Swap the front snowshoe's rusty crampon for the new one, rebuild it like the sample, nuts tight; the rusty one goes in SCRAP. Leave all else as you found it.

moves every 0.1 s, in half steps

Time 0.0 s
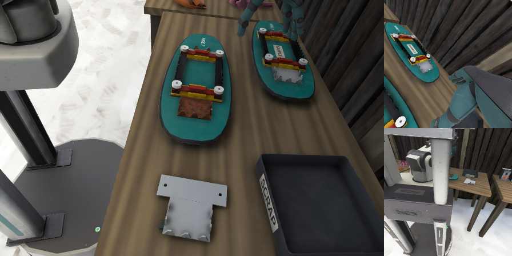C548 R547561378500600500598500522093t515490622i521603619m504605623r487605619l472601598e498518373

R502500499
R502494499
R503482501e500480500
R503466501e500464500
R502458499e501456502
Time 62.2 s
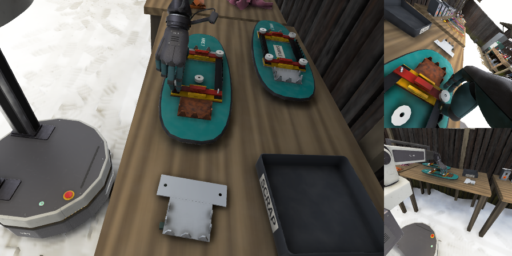C548 R500607386502600501485501401032t515524622i524571623m506571623r491532578l482533570e479552415

R501504498501614504500
R501506498499594504500
R501504498499550504500
hold
hold
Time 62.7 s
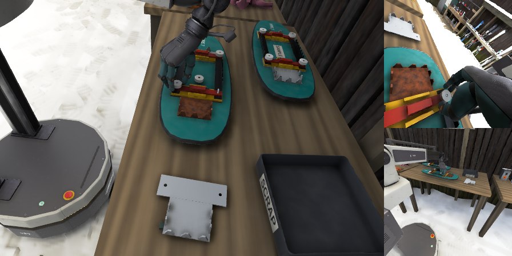C548 R500608385500600500420500439032t515524622i524571623m506571623r491532578l482533570e495554408

hold
Rt500503500i500495500m500496500
Rt500505500i500493500m500494500
Ri500493500m500494500
Rt500504500i500493499m500494500
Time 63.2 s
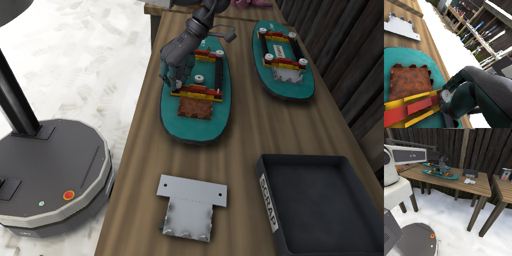C548 R500608385500600500421500439023t515527622i524565623m506565624r491532578l482533570e496554408

Rt500499500i500498500m500494500
Rt500504499i499496500m500497499l501500500
R502500500t501511497i498494499m500496498r500499496l501499498
Rt501514496i498493499m500495497l501499496
R502500500502492500500m500494497r500499496l502499496
R502500500502468500500i499493498r500499496l502500496
R502498500500440498500r500499496l502500496
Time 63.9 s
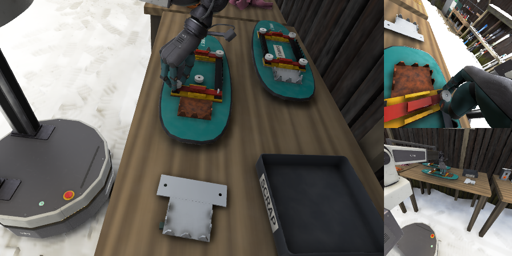C548 R500608385500600501428501431020t515529622i523564623m506564623r492530574l483531565e493554409

R502500500500414498500t502513496i499491498m499493497r500499496l501499496
R500500502500396500500r500499496l500499496
R500500502500390500500r500499496l500499496
R500500500500388498500r500499496
R500500500500388498500t500512496r500499496l500500498
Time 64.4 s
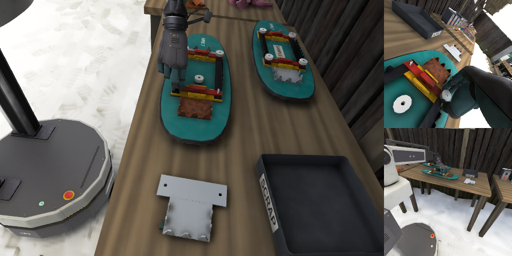C548 R500608386499600501515501401020t516529622i524564623m505564623r492529568l483530559e469553414

R500500500500388498500t500513496r500500496
R500500500501392498500
R498500500501396498500
R498500500501400498500t499512496r500500497l501501500
R500500500501402498500
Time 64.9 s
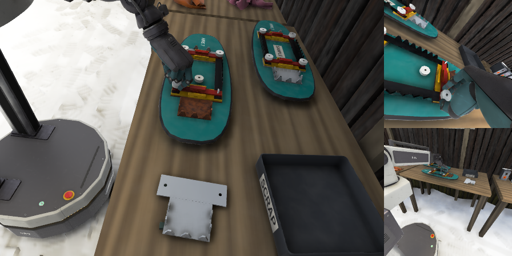C548 R500608386499600500588501452019t516530622i524564623m505565623r492529566l483530557e450553399

R500500500502400500500
R500500498502400500500
R500500498504396499500
R500500498504392499500
R501500498504388501500
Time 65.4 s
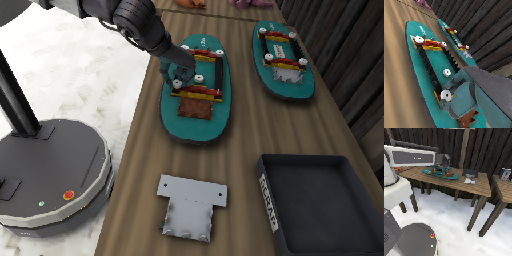C548 R500608386500600499589501545019t515530621i524564623m505565623r492528564l483531556e456553378

R501500498502386501500
R501500498502388501500
R500500498503388503500
R501500498503388503500
R501500498501390504500
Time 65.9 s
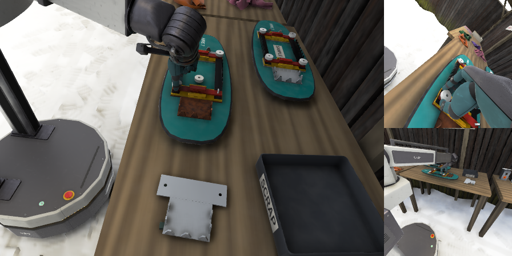C548 R500608386501600500493500600019t515529622i524563623m505564623r492528564l483531556e482554368

R501498498501422504500
R502498500503468503500
hold
hold
Rt500508498i499495499m501496499
